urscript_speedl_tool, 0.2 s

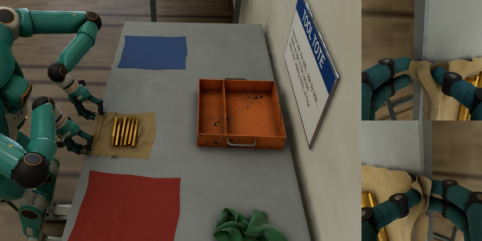R -350 1016 853, 45 89 -2, -89 45 4, 2, tips 0 -9 139, 12 10 142, -12 10 142. L -346 1019 1042, 47 88 -3, 88 -47 -4, 24, tips 0 21 144, 12 -20 145, -12 -21 145. Base. Camera 1022, 0 71 70, 100 0 0

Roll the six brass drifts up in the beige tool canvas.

speedl(in_tool([0.004, 0.001, -0.005, 0.01, 0.00, 0.00]), a=5) # right
rq_move(255) # right
set_thumb([0.000, -0.042, 0.026]) # right
set_index([0.000, 0.023, 0.015]) # right
set_middle([0.000, 0.025, 0.017]) # right
speedl(in_tool([0.000, 0.000, 0.000, 0.00, 0.00, 0.00]), a=5) # left
rq_move(233) # left
set_thumb([0.000, -0.042, -0.012]) # left
set_index([0.000, 0.033, -0.006]) # left
set_middle([0.000, 0.028, -0.007]) # left
set_base([0.000, 0.000, 0.00])
